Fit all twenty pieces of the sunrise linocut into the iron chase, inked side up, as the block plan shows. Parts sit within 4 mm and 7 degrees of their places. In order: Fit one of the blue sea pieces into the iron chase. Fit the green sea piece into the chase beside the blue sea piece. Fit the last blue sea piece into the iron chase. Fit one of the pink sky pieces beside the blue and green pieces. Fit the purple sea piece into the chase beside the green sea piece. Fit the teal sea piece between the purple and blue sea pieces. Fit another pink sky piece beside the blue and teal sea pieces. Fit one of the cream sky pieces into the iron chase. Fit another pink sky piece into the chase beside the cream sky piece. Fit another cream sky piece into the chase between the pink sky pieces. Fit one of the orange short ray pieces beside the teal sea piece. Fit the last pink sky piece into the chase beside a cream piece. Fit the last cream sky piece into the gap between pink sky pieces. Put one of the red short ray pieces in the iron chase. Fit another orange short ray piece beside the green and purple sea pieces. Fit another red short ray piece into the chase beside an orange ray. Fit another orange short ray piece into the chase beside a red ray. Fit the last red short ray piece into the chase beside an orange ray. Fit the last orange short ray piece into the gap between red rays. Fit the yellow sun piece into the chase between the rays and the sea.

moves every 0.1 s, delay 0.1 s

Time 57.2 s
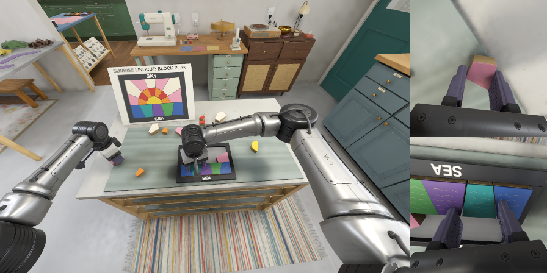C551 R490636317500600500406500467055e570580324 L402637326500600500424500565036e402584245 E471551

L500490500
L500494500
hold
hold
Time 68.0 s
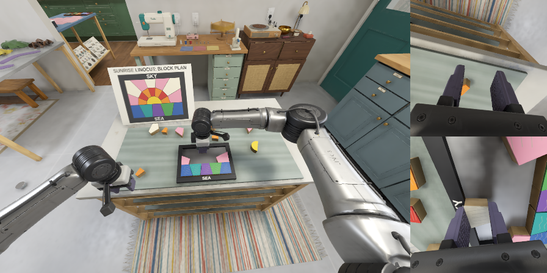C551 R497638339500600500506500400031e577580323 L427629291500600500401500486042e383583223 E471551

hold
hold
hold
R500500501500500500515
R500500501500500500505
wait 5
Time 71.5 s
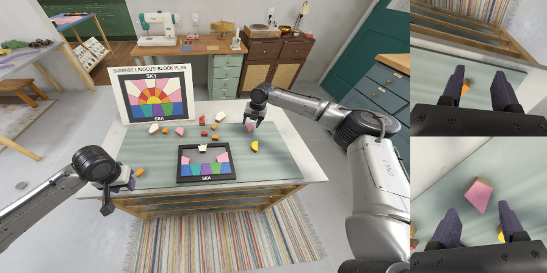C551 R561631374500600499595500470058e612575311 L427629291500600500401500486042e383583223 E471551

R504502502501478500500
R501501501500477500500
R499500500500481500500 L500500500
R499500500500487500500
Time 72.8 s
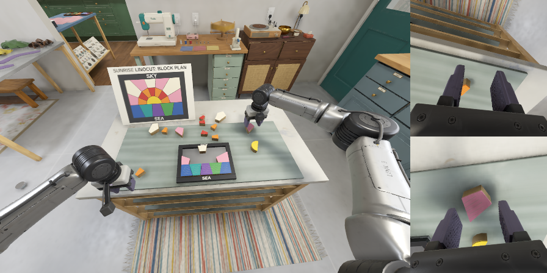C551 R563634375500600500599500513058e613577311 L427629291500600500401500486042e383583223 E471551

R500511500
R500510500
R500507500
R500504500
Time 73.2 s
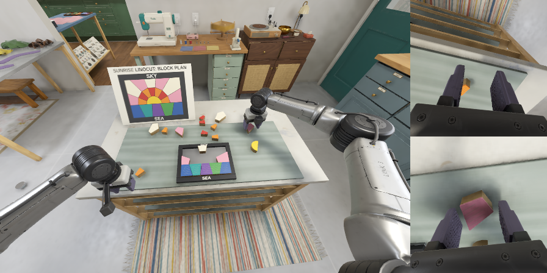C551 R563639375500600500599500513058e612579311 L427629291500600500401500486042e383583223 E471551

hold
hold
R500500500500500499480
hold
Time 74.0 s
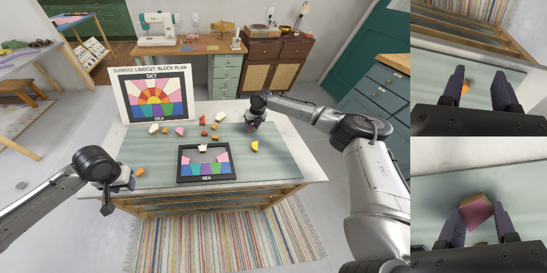C551 R563639375501600500599499513043e612579311 L427629291500600500401500486042e383583223 E471551

R500499500
R500496500500500500494
R500492500
R500488500e501492500
R500486500
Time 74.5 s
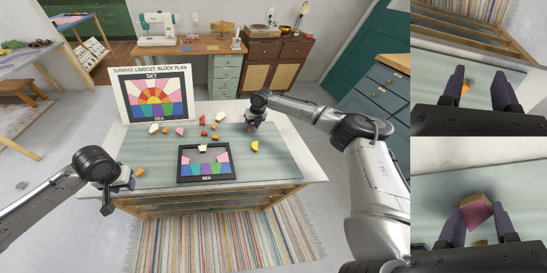C551 R563638375501600500599499513043e612579311 L427629291500600500401500486042e383583223 E471551

R500488500
R500492500
hold
hold
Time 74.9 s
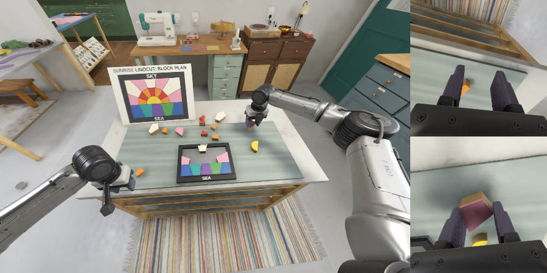C551 R563633375501600500599499513043e612576311 L427629291500600500401500486042e383583223 E471551

hold
R494492497500505500500
R486484493500510500500
R476483488500514500500
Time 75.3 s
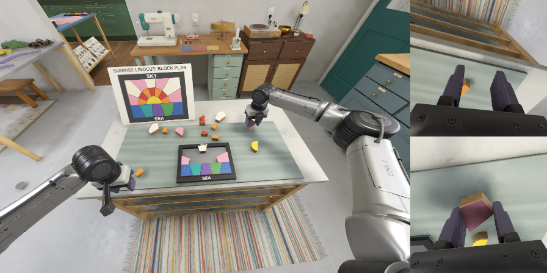C551 R562632374501600500599499510043e612576311 L427629291500600500401500486042e383583223 E471551

R469487484500517500500
R460492479500519500500
R454496476500520500500
R451499475500519501500e480498510
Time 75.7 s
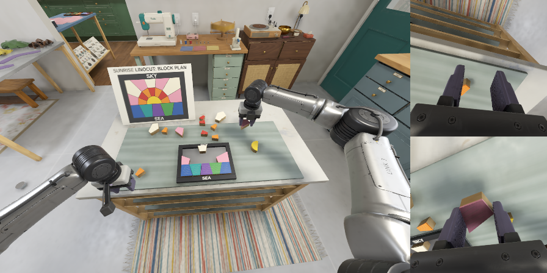C551 R549626368501600500599499486043e609574313 L427629291500600500401500486042e383583223 E471551

R451499475500519501500e477496511
R452499475500519500500e473497511
R452501475499519500500e471500511
R451500475499520500500
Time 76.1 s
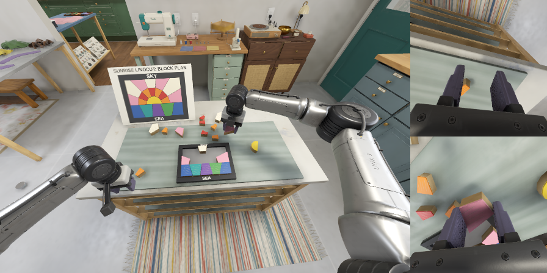C551 R529625357501600501591500459043e599573317 L427629291500600500401500486042e383583223 E471551

R452500476500520500500
R452502476500519500500
R452505475500519501500
R456505477500519501500e463502506
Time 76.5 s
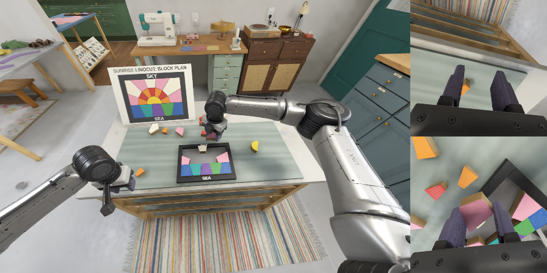C551 R508626347501600500576499435043e585574322 L427629291500600500401500486042e383583223 E471551

R462504480500519500500e467498504
R470504485500519500500
R478505489500519500500
R485505493500519500500
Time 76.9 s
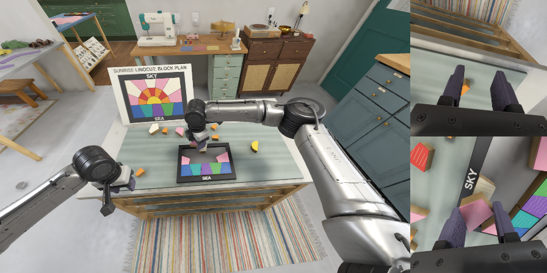C551 R491628338501600500554500416043e571575324 L427629291500600500401500486042e383583223 E471551

R491505495500520500500
R496503498500522501500
R499501499500523501500
R500500500500519500500
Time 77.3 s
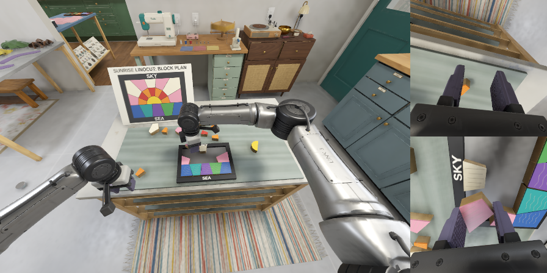C551 R486630336500600500526500404043e567576324 L427629291500600500401500486042e383583223 E471551

R500500500500513500500
R500500500500506500500
hold
hold
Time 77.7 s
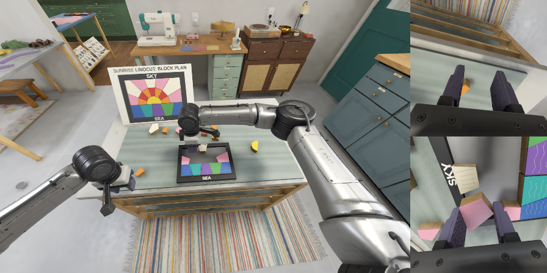C551 R486630336500600500506500400043e567577324 L427629291500600500401500486042e383583223 E471551

R500503500
R500506500
R500509500500500499500
R500510500
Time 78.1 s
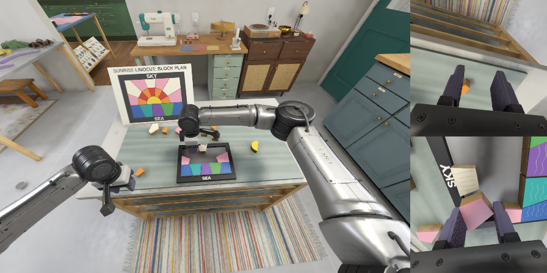C551 R487632336500600500506500400043e567577324 L427629291500600500401500486042e383583223 E471551

R500511500
R500512500
R501510501
R501507502e499501500
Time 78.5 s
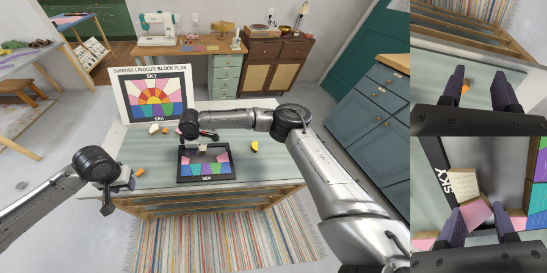C551 R487636336501600500506500400043e566580324 L427629291500600500401500486042e383583223 E471551

R501504502e501498500
R501502502
hold
hold
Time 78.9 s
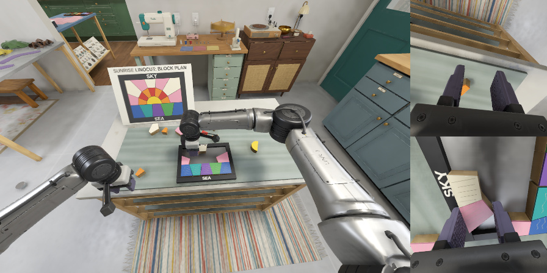C551 R487638337501600500506500400043e566580324 L427629291500600500401500486042e383583223 E471551

hold
R501501501500500500515
R501501501500500500506
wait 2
R500499500
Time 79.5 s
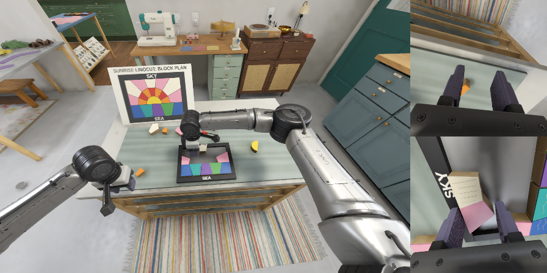C551 R487638337500600500506500400049e567580324 L427629291500600500401500486042e383583223 E471551

R499496499
R499492499
R500488500
R500486501
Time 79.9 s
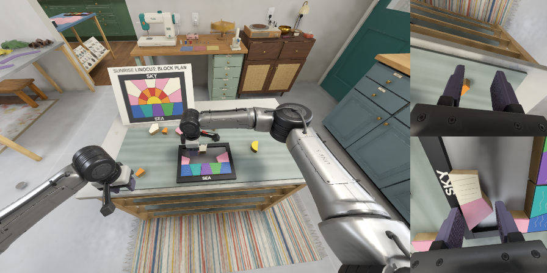C551 R487636337501600500506500400049e567579324 L427629291500600500401500486042e383583223 E471551

R500491500
R500497500
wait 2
B500501501
B503507510
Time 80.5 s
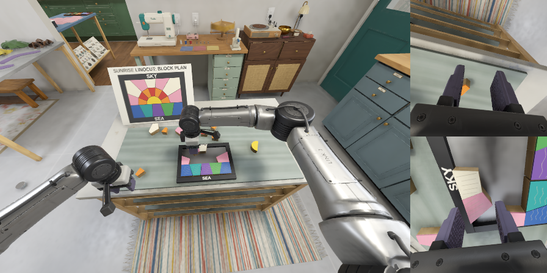C551 R487633337501600500506500400049e567578324 L427629291500600500401500486042e383583223 E471551

B510519527
B516532544
B521542557
B524544562
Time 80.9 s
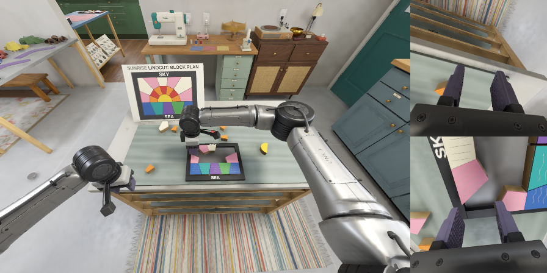C551 R479626338501600500509500400049e558571326 L421623290500600500401500483042e377577220 E471551

B525540559
L503501500500500500500 B522531547
L505501501 B515519531
hold
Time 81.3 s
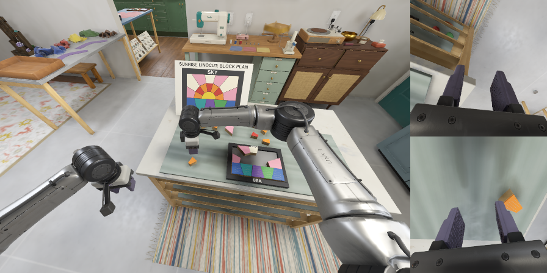C551 R482631339500600500509500400049e563576328 L423627292500600500401500483042e381582222 E471551

hold
hold
hold
hold
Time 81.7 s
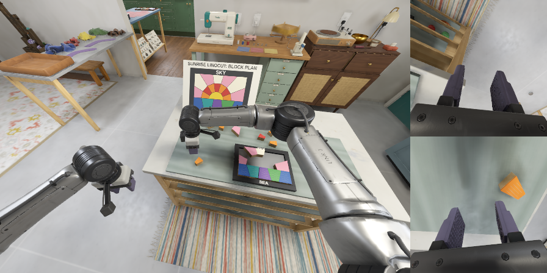C550 R487632340501600500507500400049e566577327 L428628293500600500401500485042e383582225 E471551

hold
hold
hold
hold
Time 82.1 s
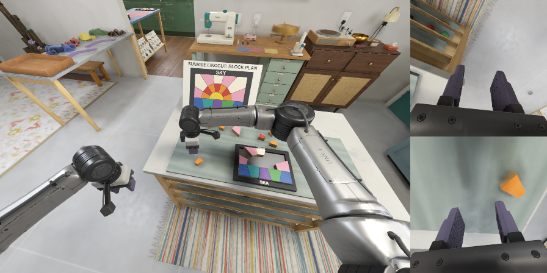C550 R486632340501600500507500400049e566577327 L427628293500600500401500485042e383582224 E471551

hold
E497499
E478498
E448495
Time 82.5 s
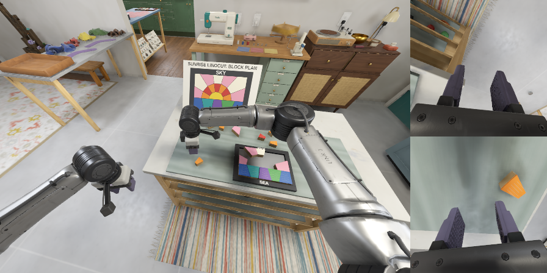C550 R486632340501600500507500400049e566577327 L427628293500600500401500485042e383582224 E471551

E418492
E400489
E403490
E426492
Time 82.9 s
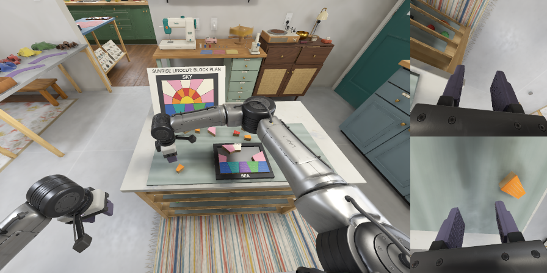C550 R462632333501600500529500404049e543577339 L415628275500600500407500463042e388582198 E455549

hold
hold
hold
hold
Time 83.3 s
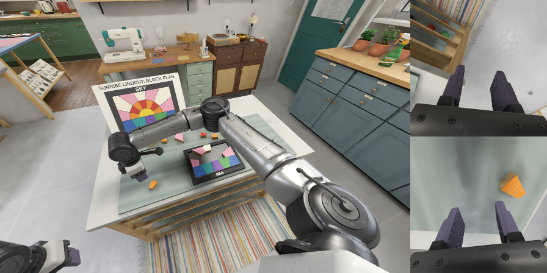C547 R432634319501600500557500418049e507579348 L405630249500600500422500437042e402584167 E440548

hold
hold
hold
R500495505500495500511
R499490511500490500500
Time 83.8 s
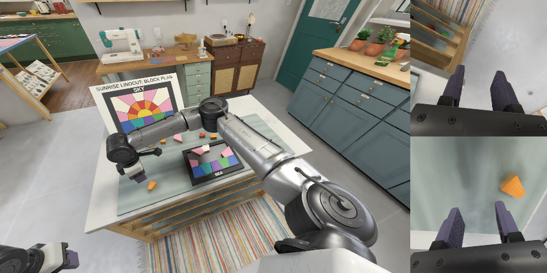C547 R432633317501600500558500419049e507578348 L405629247500600500423500436042e403583165 E440547

R498489519500486500500
R498492526500484500500
R498496532500482500500
R498499536500482500500
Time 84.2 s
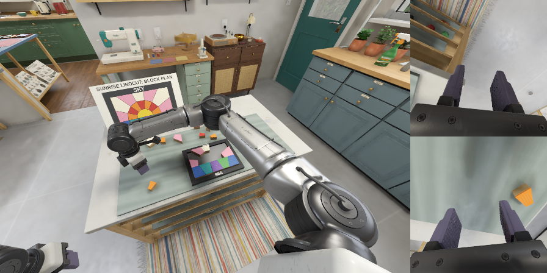C547 R431629327500600500574500433060e509576349 L405629247500600500423500436042e403583165 E440547

R498500538500482500500
R497500539500482500500
R497500539500481500500
R497501538500481501500e499499500
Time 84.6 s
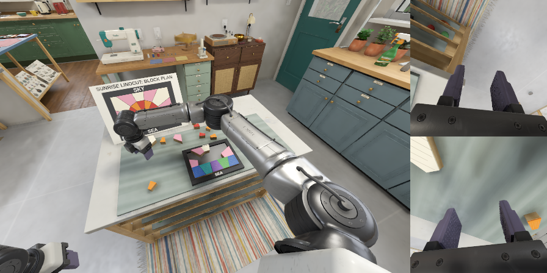C547 R430628343501600500589499455060e511576350 L405629247500600500423500436042e403583165 E440547

R497501537501482501500e497499499
R497502537501482500500e494499497
R497503535500482500500
R498503530500482500500
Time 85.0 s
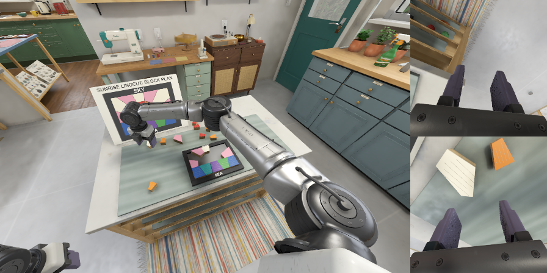C548 R428631359501600500598499482060e509578350 L405631247500600500423500436042e403585165 E440547

R499503523501482501500
R499503518501482501500
R499503512500485500500
R499503507500489500500
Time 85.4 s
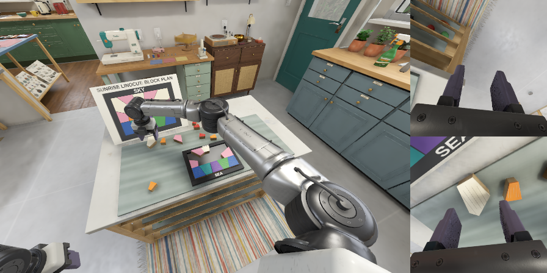C548 R428633369500600500600500508060e507579349 L405631247500600500423500436042e403585165 E440547

R499502503501494500500
hold
R500499500500500500500
hold
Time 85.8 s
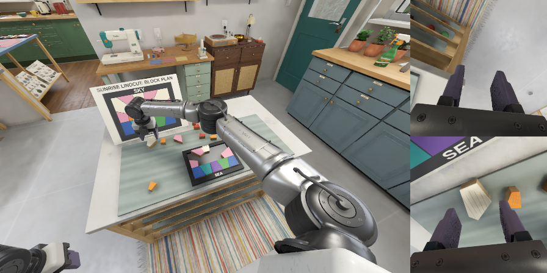C548 R427633370500600500599500516060e506580348 L405631247500600500423500436042e403585165 E440547

R499500500
R499504500
R500508500
R500511500
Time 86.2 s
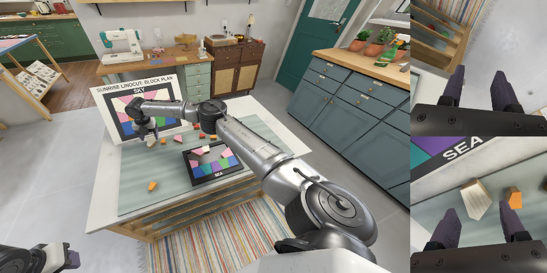C548 R427634370500600500599500515060e505580348 L405631247500600500423500436042e403585165 E440547

R500512500
R500511499
R500509500
R500506500
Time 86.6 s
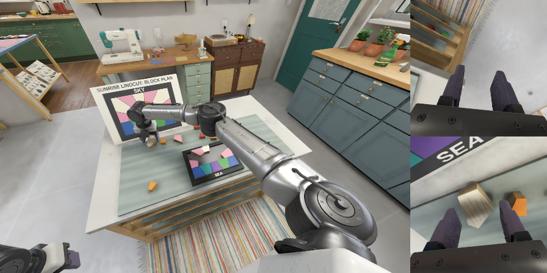C548 R427639370500600500599500515060e505583347 L405631247500600500423500436042e403585165 E440547

R500504500
R500502500
hold
R500500500500500500480
hold
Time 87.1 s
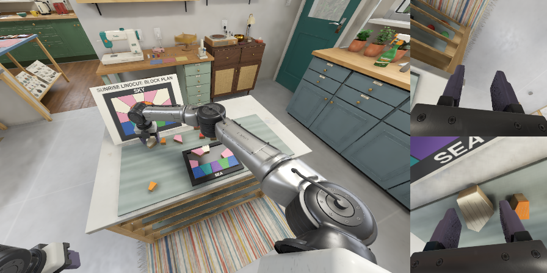C548 R427640370500600500599500515060e505584347 L405631247500600500423500436042e403585165 E440547

hold
hold
hold
hold
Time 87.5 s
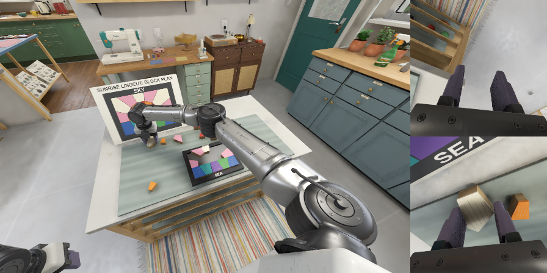C548 R427640370500600500599500515045e505584347 L405631247500600500423500436042e403585165 E440547

hold
R500496500500500500494
R500492500
R500488500
R500486500
R500488500
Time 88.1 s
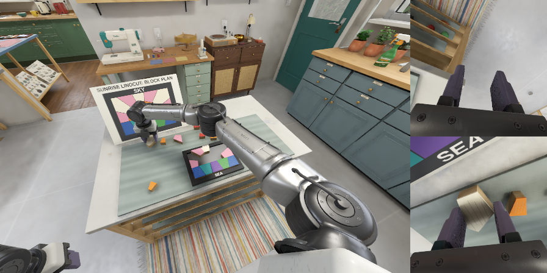C548 R427638370500600500599500515045e505583347 L405631247500600500423500436042e403585165 E440547

R500492500
hold
hold
R500500500
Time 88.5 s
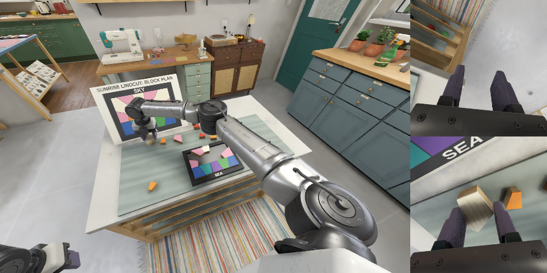C548 R427634370500600500599500515045e506581348 L405631247500600500423500436042e403585165 E440547

hold
R501498500
R506492497500505500500
R513486494500510500500
R523485490500515500500
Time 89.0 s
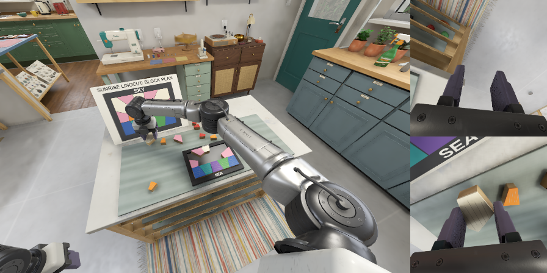C548 R429632369500600500599500511045e507580349 L405631247500600500423500436042e403585166 E440547

R531488486499518500500e536490518
R540493482499519500500
R546497479499519500500
R548498478499519500500
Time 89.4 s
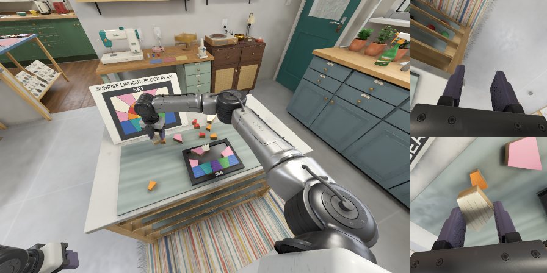C547 R444625362500600500599500484045e523574355 L405628247500600500423500436042e403583165 E440547

R548501478499519499500
R548502478499520499500
R547504478499520500500e546497505
R544504479500519500500e542497503
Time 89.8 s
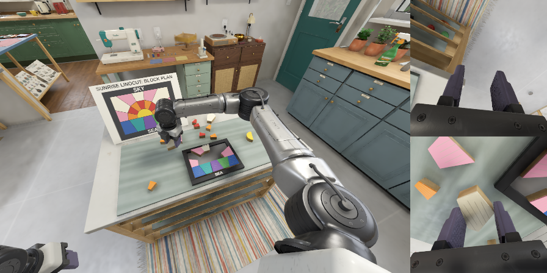C547 R464625353500600500590500457045e543575360 L405628247500600500423500436042e403583165 E440547

R538504482500519499500
R530505486499519499500
R523504489499520500500
R515505493499520500500
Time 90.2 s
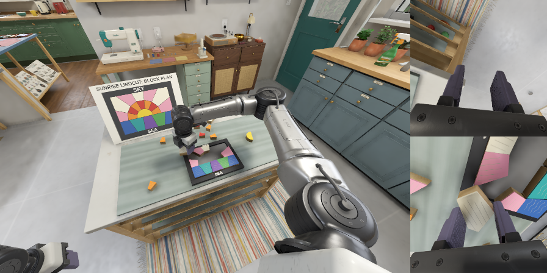C547 R479627346500600500574500433045e558575361 L405629247500600500423500436042e403583165 E440547

R509504496500520500500
R504502498500523500500
R501500499500528500500
R500500500499535500500
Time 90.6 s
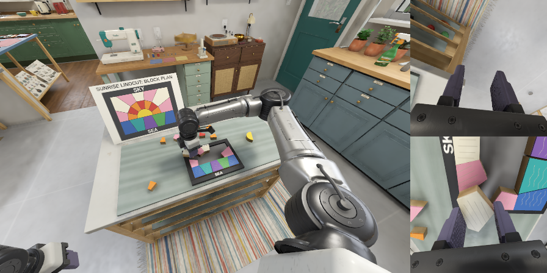C547 R483628344499600500548500412045e563576360 L405629247500600500423500436042e403583165 E440547

R500500500499540500500e500497500
R500500501500542499500
R500500501500542500500
R500501500500538500500
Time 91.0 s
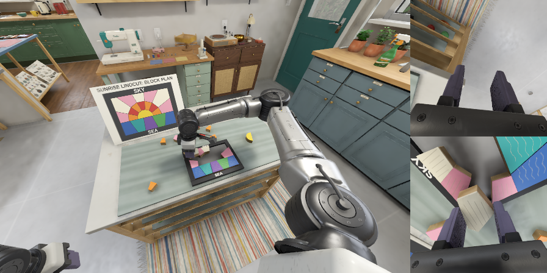C548 R482631345500600500492500400045e562577361 L405631247500600500423500436042e403585165 E440547

R500500499500532500500
R500500500500523500500
R500500500500515500500
R500499500500507500500
